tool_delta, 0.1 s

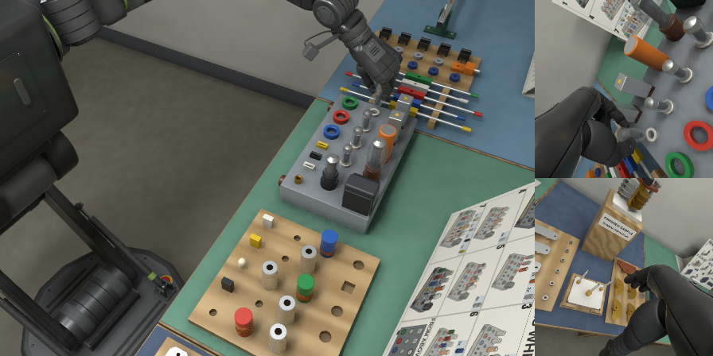R -328 559 101, 0 100 0, 72 0 -70, 96, tips 15 -12 123, 21 106 124, 4 106 125, -13 107 122, -28 104 102. L 240 701 827, 25 94 23, -67 0 74, 7, tips 15 -31 124, 15 -61 125, 6 -45 63, -10 -43 55, -22 -42 51. Base. Camera 807, 0 77 64, 100 1 0

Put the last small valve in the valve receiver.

R500500500 L503500503500500500493t501491498i501509497m500500500r500500500l500500500
